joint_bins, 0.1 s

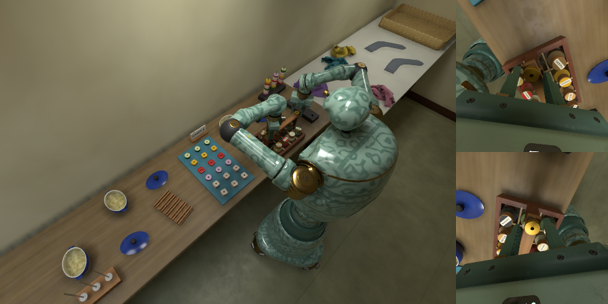R joints 100 58 -90 129 129 -111 -11, 375 -228 1016, 0 0 -100, -88 -47 0, 41. L joints 110 14 -99 110 129 -96 -5, 376 6 1017, -1 0 -100, 78 -63 -1, 41. Torso joints 328. Base. Camera -40 714 1958, 41 -41 -82, -68 -73 2

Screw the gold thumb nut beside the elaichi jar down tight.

129 128 127 128 128 129 133 2 127 129 129 128 128 127 123 3 128 128 128 128
